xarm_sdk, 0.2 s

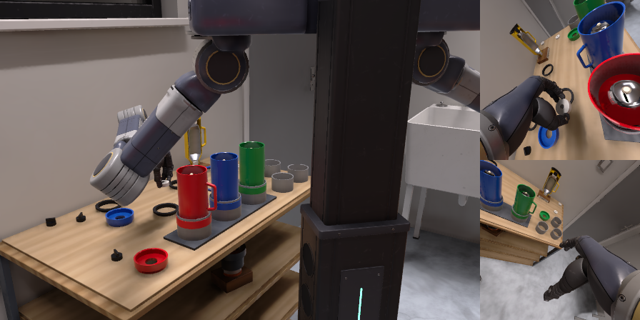R 422 -301 322, -1 0 -100, 89 46 0, 96, tips 15 -12 123, 24 106 124, 6 107 126, -10 40 66, -21 39 59. L 450 347 156, -3 -2 -100, -92 39 2, 31, tips 15 -23 124, 24 -68 125, 6 -69 125, -10 -42 56, -22 -41 51. Base. Camera -784 312 615, 94 -15 -31, -16 -99 -1
right.set_servo_cartesian([422.1, -300.7, 322.4, -179.8, -0.3, 117.2])
right.set_gripper_position(850)
right.move_thumb(15.0, -12.4, 122.9)
right.move_index(23.9, 105.9, 124.2)
right.move_middle(6.2, 106.7, 125.5)
right.move_ring(-9.7, 40.3, 65.7)
right.move_little(-21.0, 38.9, 59.4)
left.set_servo_cartesian([449.8, 346.7, 156.0, 179.0, -1.8, -112.7])
left.set_gripper_position(277)
left.move_thumb(15.2, -22.6, 124.2)
left.move_index(23.9, -68.2, 124.9)
left.move_middle(5.8, -69.4, 125.1)
left.move_ring(-9.8, -41.5, 56.4)
left.move_little(-21.7, -41.2, 51.2)
base.move(0.0, 0.0, 0.0)

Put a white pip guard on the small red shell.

right.set_servo_cartesian([422.2, -300.6, 322.2, -179.8, -0.3, 117.1])
right.move_thumb(15.0, -12.0, 123.3)
right.move_index(23.5, 105.9, 124.4)
right.move_middle(6.1, 107.4, 125.3)
right.move_ring(-9.9, 40.0, 65.0)
right.move_little(-20.7, 38.8, 59.5)
left.set_servo_cartesian([448.0, 327.5, 201.5, 179.2, -1.4, -112.2])
left.set_gripper_position(148)
left.move_thumb(16.1, -36.1, 121.3)
left.move_index(22.9, -62.3, 123.3)
left.move_middle(5.6, -62.5, 123.1)
left.move_ring(-10.6, -43.3, 55.6)
left.move_little(-21.5, -41.7, 50.7)
